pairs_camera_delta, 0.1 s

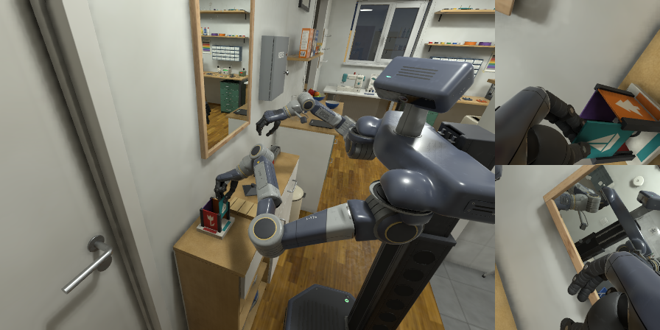R 80 -155 1092, -40 67 62, -90 -17 -40, 28, tips 15 26 124, 24 69 125, 6 68 125, -10 40 66, -21 39 59. L -94 134 885, -24 96 13, 88 27 -38, 0, tips 15 -40 125, 24 -54 125, 7 -53 126, -10 -41 58, -21 -41 52. Base. Camera 712, 3 -87 -49

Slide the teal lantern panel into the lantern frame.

R: position x=+0 y=+0 z=+0 grip=+1 thumb thumb_x=+0 thumb_y=+0 thumb_z=+0 index index_x=+0 index_y=+0 index_z=+0 middle middle_x=+0 middle_y=+0 middle_z=+0 ring ring_x=+0 ring_y=+0 ring_z=+0 little little_x=+1 little_y=-1 little_z=-1 | L: position x=-1 y=+26 z=+14 rotation rx=+0.0 ry=+0.0 rz=+0.0 thumb thumb_x=+0 thumb_y=-8 thumb_z=-3 index index_x=-1 index_y=+3 index_z=-2 middle middle_x=-1 middle_y=+5 middle_z=-2 ring ring_x=+0 ring_y=+0 ring_z=+0 little little_x=+0 little_y=+0 little_z=+0 | base forward=+0 left=+0 turn_left=+0.0
